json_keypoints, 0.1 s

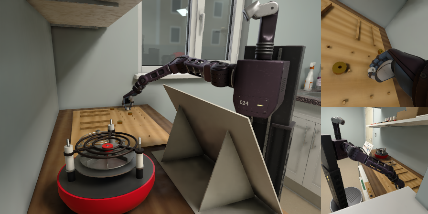R 135 -731 31, 9 6 -99, 52 -86 0, 10, tips 13 28 104, 20 50 105, 5 50 105, -8 34 54, -18 33 49. Base. Camera 985 232 375, -75 -61 -25, -64 77 2
{"arm": {"points": [123.5, -738.2, 150.8, 126.8, -718.3, 31.5, 142.4, -744.2, 31.5], "thumb": [13.3, 27.6, 104.0], "index": [20.0, 50.3, 105.1], "middle": [5.3, 50.4, 105.1], "ring": [-8.5, 33.9, 54.0], "little": [-17.8, 32.9, 48.8]}, "base": [0.0, 0.0, 0.000]}

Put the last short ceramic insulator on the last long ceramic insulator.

{"arm": {"points": [129.5, -733.7, 174.1, 135.5, -718.3, 54.8, 145.8, -735.4, 54.8], "thumb": [13.9, 42.0, 99.2], "index": [19.0, 43.0, 103.3], "middle": [4.5, 43.3, 102.3], "ring": [-8.5, 33.9, 52.0], "little": [-16.8, 32.9, 46.8]}, "base": [-0.1, 0.0, 0.000]}
